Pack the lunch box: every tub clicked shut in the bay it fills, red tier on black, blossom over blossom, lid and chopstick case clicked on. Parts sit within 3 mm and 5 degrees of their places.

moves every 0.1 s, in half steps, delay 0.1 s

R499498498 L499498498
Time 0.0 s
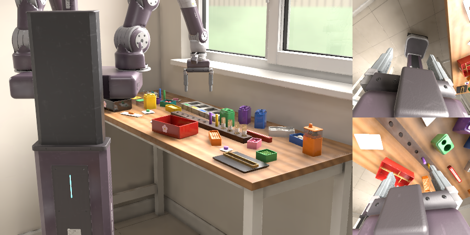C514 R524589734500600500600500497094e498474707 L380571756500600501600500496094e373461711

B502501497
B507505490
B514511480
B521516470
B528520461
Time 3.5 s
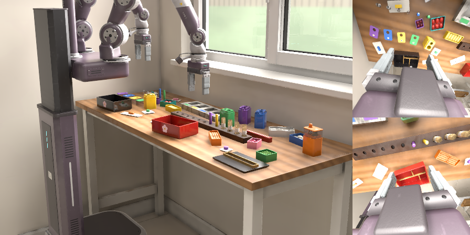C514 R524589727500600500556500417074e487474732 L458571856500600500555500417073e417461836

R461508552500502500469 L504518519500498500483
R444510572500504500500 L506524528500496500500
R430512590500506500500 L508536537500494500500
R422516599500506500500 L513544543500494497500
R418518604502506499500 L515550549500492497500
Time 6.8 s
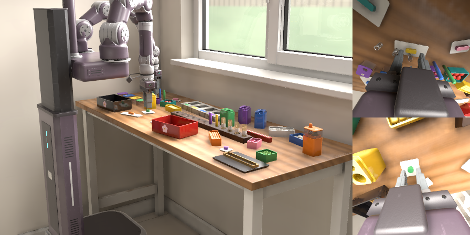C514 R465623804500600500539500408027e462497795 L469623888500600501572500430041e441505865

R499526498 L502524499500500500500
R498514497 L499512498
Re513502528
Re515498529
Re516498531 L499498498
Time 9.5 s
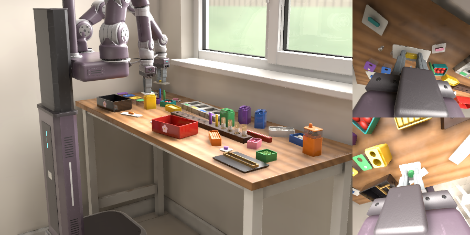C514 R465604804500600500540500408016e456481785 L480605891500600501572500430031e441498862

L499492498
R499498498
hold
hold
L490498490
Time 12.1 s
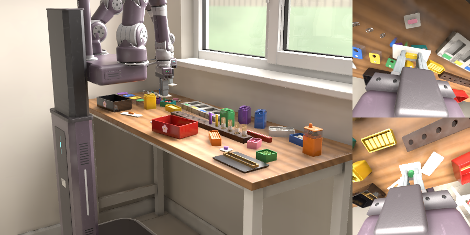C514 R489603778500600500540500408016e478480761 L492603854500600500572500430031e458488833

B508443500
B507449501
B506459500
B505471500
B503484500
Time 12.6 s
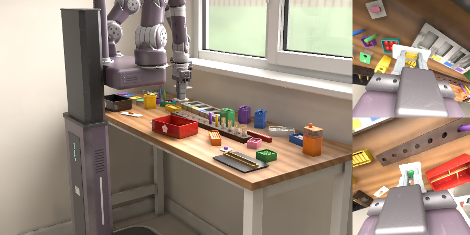C514 R507603757500600500540501408016e497480739 L511602833500600501572501430031e477488812

hold
hold
hold
hold
hold
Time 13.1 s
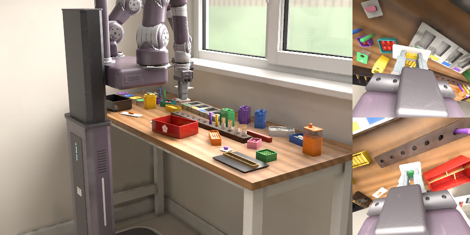C514 R508603757500600500540500408016e500480737 L511603832500600500572500430031e480488809

R511498482 L501498494
R520498467 L498498494500502500500
R535498443500498500500 L496500488500504500500
R550498420 L495500484500506500500
R564498399499498498500 L496500481500508500500
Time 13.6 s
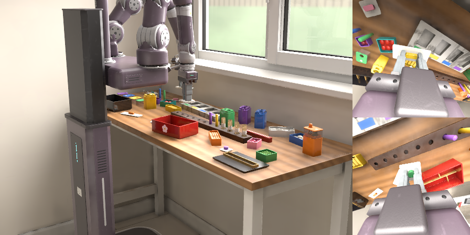C514 R514602748499600501541501409016e503479733 L512603831500600500570500429031e480487808

R570498387499496498500 L496500478500510500500
R572498383499496498500 L495502474500512500500
R573498384499496498500 L494504472500516500500
R572498383497496500500 L491504472500518500500
R572498383496496498500 L493504470500518500500
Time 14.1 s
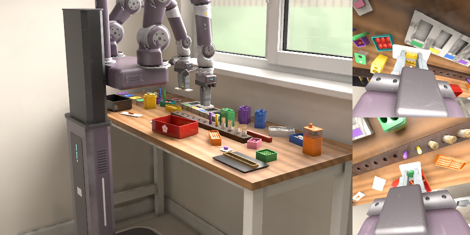C514 R533602720499600502544502410016e518478714 L511604824500600500562500421031e481486806

R572498383496496498500 L493502470500518500500
R572498383497494500500 L492502473500516500500
R571498386497494500500 L492504476500512500500
R573498384499494498500 L493504480500510500500
R571498386 L495500484500508500500
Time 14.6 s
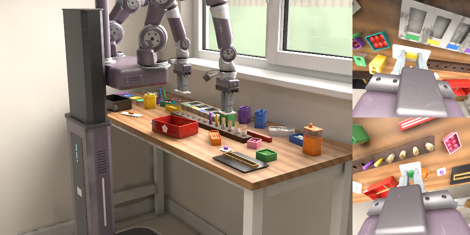C514 R553602690499600501548502412016e528480692 L509605817500600501550501413031e482486802

R571498386496496498500 L495500486500506500500
R571498386496496498500 L496500491
R570498387497496500500
R570500387497496500500
R568502391
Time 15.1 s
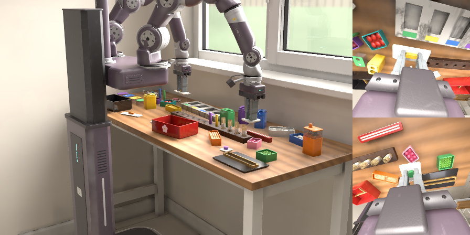C514 R572602660499600501551502414016e535487674 L509606815500600501547501412031e482485800

R560508404498498497500 L497500500
R548514424499498498500
R529516453
R513514478
R504506492 L497498502
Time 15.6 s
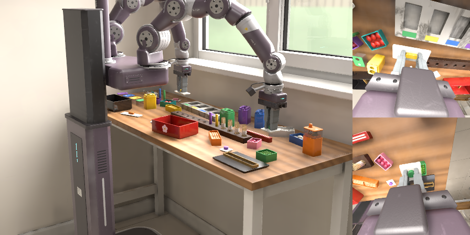C514 R585605640499600501552501415016e541499661 L509606814500600501547501412031e482485800

R499500498
hold
hold
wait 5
R497496502 L494500502
R495496504
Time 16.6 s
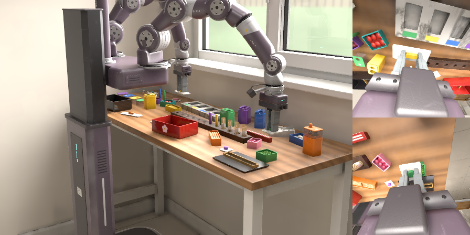C514 R586606639500600500552501415016e542501661 L509606815500600501547501412031e482485800

hold
L497498502
hold
hold
L489500496
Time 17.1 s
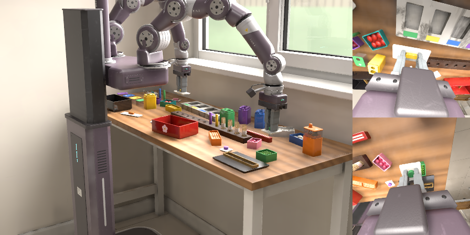C514 R585606640500600500552501415016e542500661 L508606815500600501547501412031e482485801

L477504490
L460514483
L446524478
L453536481
L470546487499502498500
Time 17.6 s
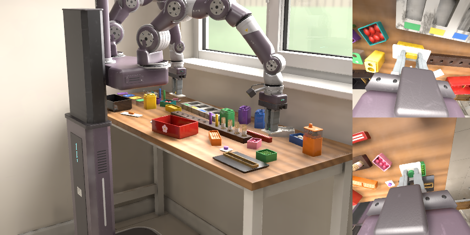C514 R585606640500600500552501415016e542500661 L501609812500600501547501412031e481486801

L486548495
L494542499
L497530500
L497522500
L497518500
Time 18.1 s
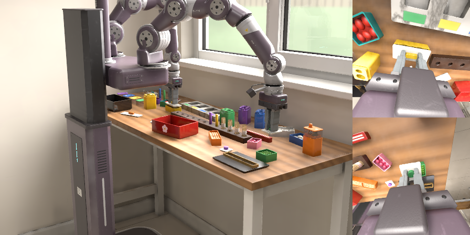C514 R585606640499600500552501415016e542500661 L497620810500600500546500411031e485495803

L498516501
L498516501
hold
hold
L498502501
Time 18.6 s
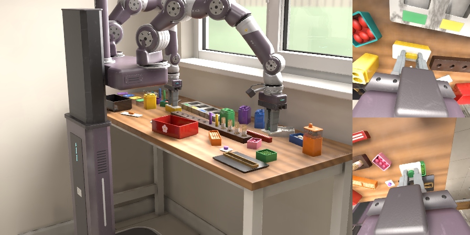C514 R585606639500600501552501415016e542500661 L497622810501600501546500411031e485497804

L498486501
L497460500
L497436500
L494420499
L490412500
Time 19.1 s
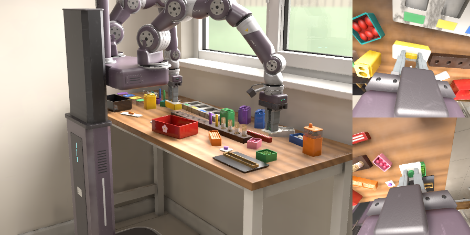C514 R585606640499600500552501415016e542500661 L497615810501600500546500411031e482490802

L475420507500498500500
L452434513501496502500
L424454522500494503500
L401472528498490501500
L386488531500488500500
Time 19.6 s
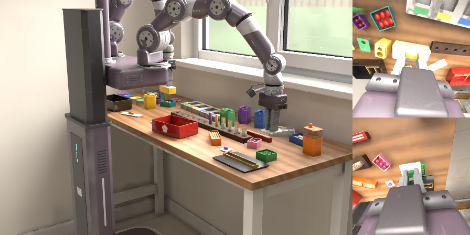C514 R585606640499600501552501415016e542500661 L488597812501600501548500412031e469474799

L381496532501488502500
L380498531501488502500
L382498529500488503500
L383500531500488503500e421496532
L386504531500490500500
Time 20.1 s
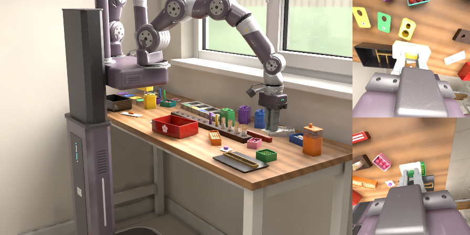C514 R585606640499600501552501415016e542501661 L458595820501600501557500418031e450470809

L402510526500492500500
L424514522
L453514518500498500500
L477510510
Le488512451
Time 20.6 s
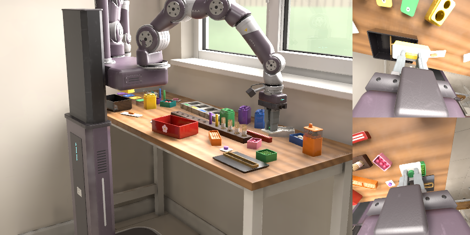C514 R585606640500600500552501415016e542501661 L436599826500600500562500422031e434473819

L496500501
Le493508455
Le495508456
Le496506458
Le496506458
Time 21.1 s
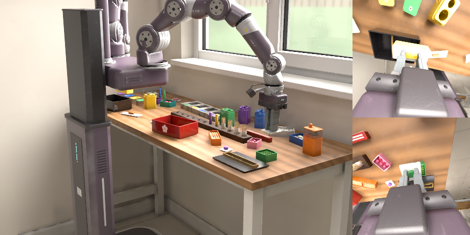C514 R585606640500600500552501415016e542501661 L435600827500600501562501422031e433473818

Le496508458
Le496506458
Le496506458
Le496506458
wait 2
L490504510
L481514522
L478528524
L480538523500500500500e487536532
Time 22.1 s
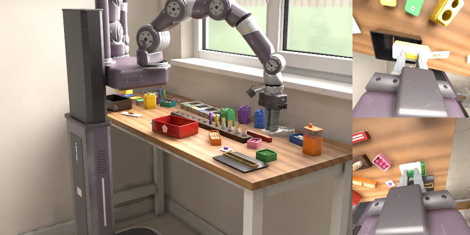C514 R585606640500600501552501415016e542501661 L433601828500600501562500422031e432475820

L486540515e493540533
L495538506e499538528
L498540501
L500540500
L500536500
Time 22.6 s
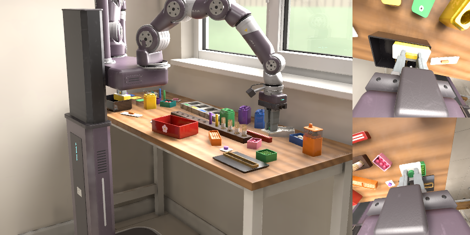C514 R585606640500600500552501415016e542501661 L430612832500600500562500422031e430486829

L500530500
L499524498
L497520500
hold
hold
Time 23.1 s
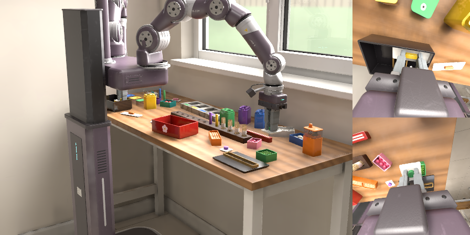C514 R585606640500600500552501415016e542501661 L431621832500600500562500422031e431494833

L500504500
hold
L498500501
hold
hold
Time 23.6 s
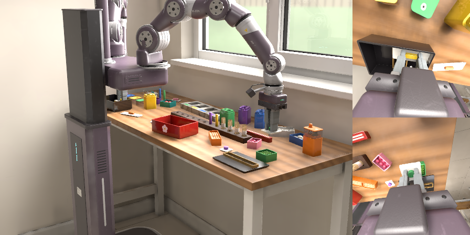C514 R585606640500600500552501415016e542501661 L431621832500600500562500422031e431494833

hold
hold
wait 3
L497500500500500500510
L497500500500500500509
hold
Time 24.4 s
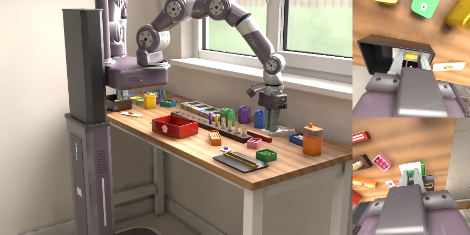C514 R585606640500600500552501415016e542501661 L431621832500600500562500422041e431494833

L500492500
L500480500
L501462502
L501446502500502500500
L517440510500506500500
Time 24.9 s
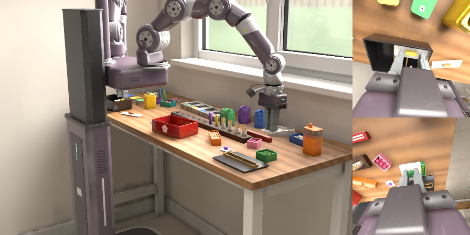C514 R585606640500600500552501415016e542501661 L431615832500600501562501422040e431489831

L540446523500512500500
Re502500499 L559460535497522500500e544470469
L577474545498528501482
L586486550500534500500
L589496551499538498500
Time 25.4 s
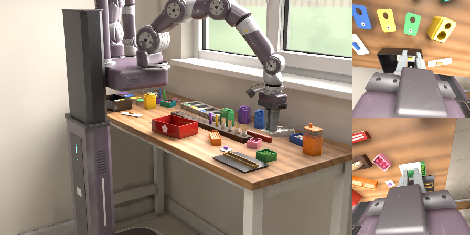C514 R585606640500600500552501415016e542501661 L445604840499600501547501412022e439479823

L586500550499540498500
L583500547500540497500
L583500547500540497500
L583502547500542497500
L583502547500542497500
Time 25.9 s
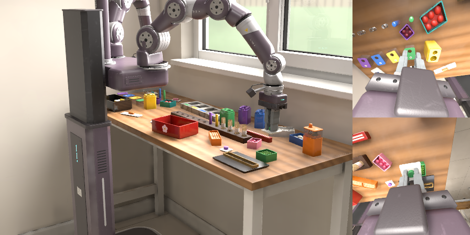C514 R585606640500600500552501415016e542501661 L468603853499600500513500401022e453483824

L583500547502542499500
L585504549502540499500
L585508549500538497500
L579522545499536498500
L569538541502532499500
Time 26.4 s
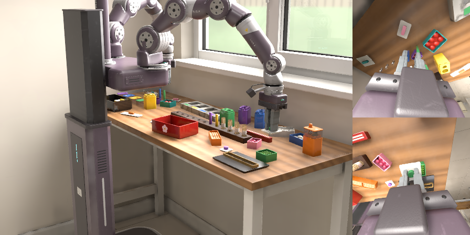C514 R585606640500600500552501415016e542500661 L491605865500600500476500403022e465493828

L550552530502524499500
L525560516500516497500
L509554506500510497500
L501538502
L497520500
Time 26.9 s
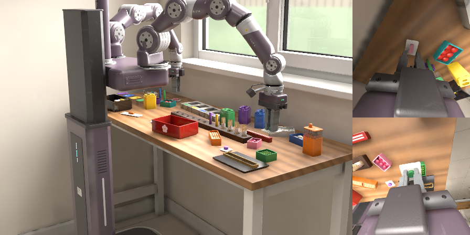C514 R585606640500600500552501415016e542500661 L501618871500600500460500408022e472510832

hold
hold
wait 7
L500500500
hold
hold
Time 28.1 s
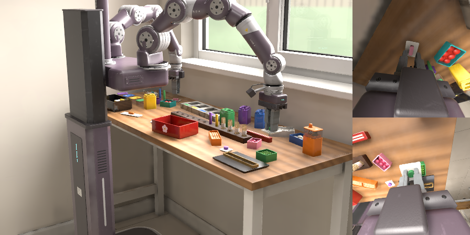C514 R585606640500600500552501415016e542500661 L501620871500600500460500408022e472512832

R496498498 L497500500
R492500489 L497512500
R483506475 L497524500
R475516461499498498500 L497532500
R471528452 L497534500
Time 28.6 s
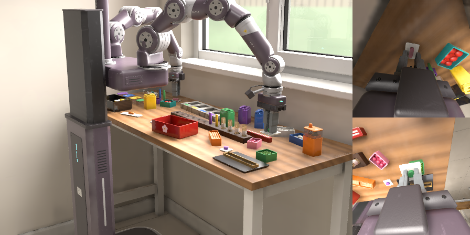C514 R583607636500600501552501415016e541501659 L501623871500600500460500408022e472514833

R475542464 L497526500
R486550481 L497514500
R495544494 L498504501
R497534500
R496526501
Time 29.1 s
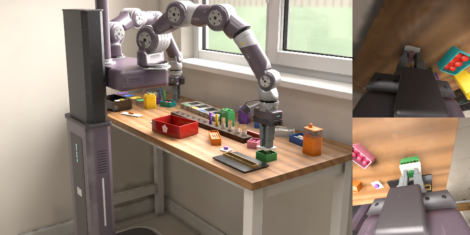C514 R580619629500600500553500415016e541509653 L501628871500600500460500408022e473519833

R496520501
R498518501
R498520501
R498522501
L503498498501500502500
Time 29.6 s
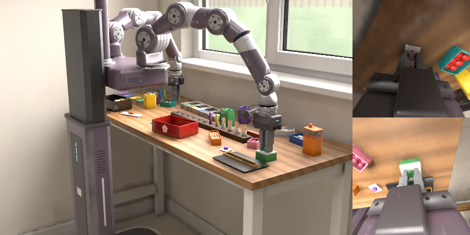C514 R580622629501600499553499415016e541513653 L500629871501600500460500408022e473519833

L502498496
hold
L500496497500500500478
hold
hold
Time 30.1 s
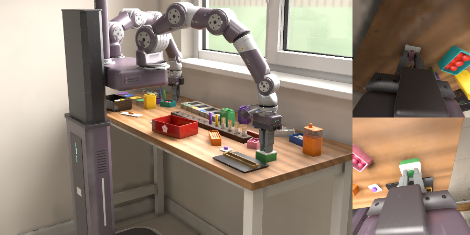C514 R580622629501600500553499415016e541513653 L500629871500600500460500408011e473519833

hold
R498518501
R498510501 L503484498
R498500501 L503468498
R498482501 L500448497
R498460501 L496430498
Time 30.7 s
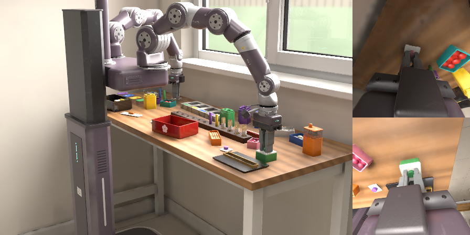C514 R580622630500600500553500415016e541513653 L501624871500600500460500408011e473517833

R497438500 L495416496
R496430501 L492416489
R497426500 L485432471
R499426498 L480454450
R500438500 L477476443
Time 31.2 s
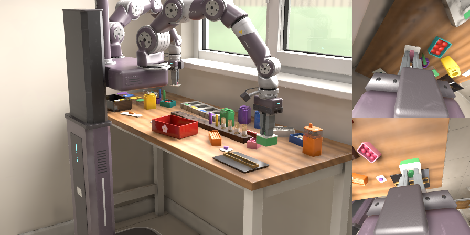C514 R579605630501600500553499415016e538501655 L499605866500600501460501408011e470499828

R498454501 L477490447
R498470501 L485498464
R497484500 L491500482
R498494501 L495502494
hold
